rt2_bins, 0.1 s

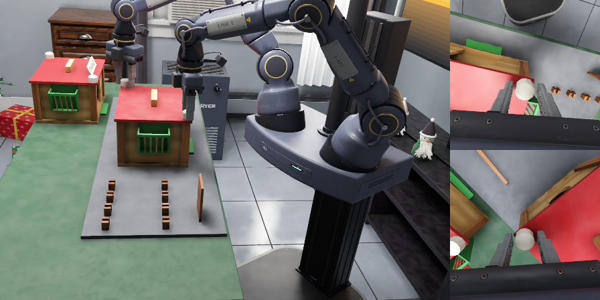R 448 -464 178, 0 0 -100, -43 90 0, 38. L 408 -163 178, 0 1 -100, 34 94 1, 38. Base. Camera 1052 793 660, -57 -69 -45, -80 60 8

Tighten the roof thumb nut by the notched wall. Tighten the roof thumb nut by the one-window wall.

0 128 128 128 128 127 172 166 128 128 128 128 128 170 167 128 128 128
